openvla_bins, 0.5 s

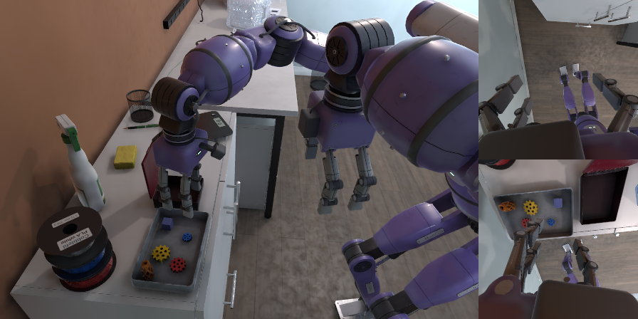R -121 80 762, -2 77 64, 41 -58 71, 69. L 152 40 600, -3 77 64, -18 -63 75, 128. Camera 688, 3 -77 -64

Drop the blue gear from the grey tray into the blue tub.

114 176 152 127 127 128 80 128 128 128 128 128 128 255
